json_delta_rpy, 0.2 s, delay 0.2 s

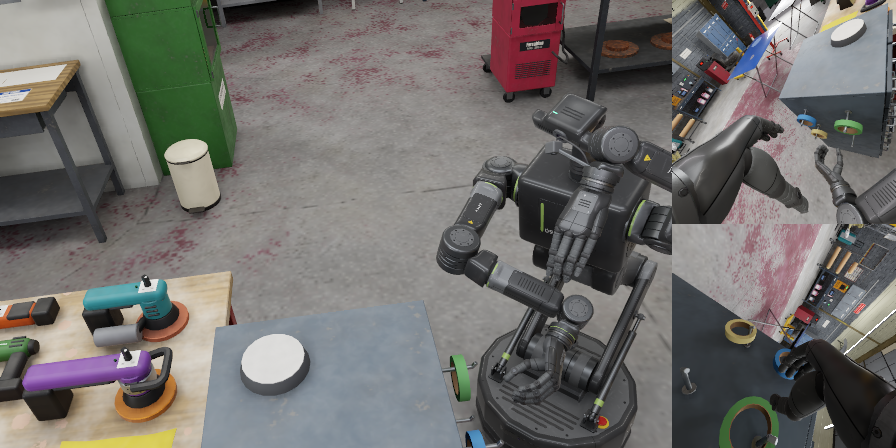R 562 96 867, 73 -62 -28, 59 78 -19, 34, tips 15 22 124, 21 71 125, 4 71 126, -12 72 122, -27 74 109. L 474 135 1211, 0 0 -100, -100 0 0, 96, tips 15 12 123, 21 -106 124, 4 -106 125, -13 -107 122, -28 -104 102. Camera 1379 445 2000, -56 -57 -60, -65 75 -11

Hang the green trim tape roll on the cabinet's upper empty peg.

{"right": {"position": {"x": -0.7, "y": 0.3, "z": -0.1}}}
